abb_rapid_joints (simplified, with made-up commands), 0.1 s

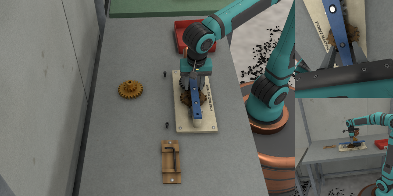R joints -38 -10 113 0 77 121, 441 302 81, 0 0 -100, 99 13 0, 44. Camera 469 1198 971, 11 -67 -73, -99 -13 -4
MoveAbsJ [-38.5,-10.3,113.1,0.0,77.0,121.2], v10, fine, tool0;
g_MoveTo 44.0;

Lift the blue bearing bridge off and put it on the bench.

MoveAbsJ [-38.5,-10.3,113.1,0.0,77.1,121.2], v10, fine, tool0;
g_MoveTo 3.9;
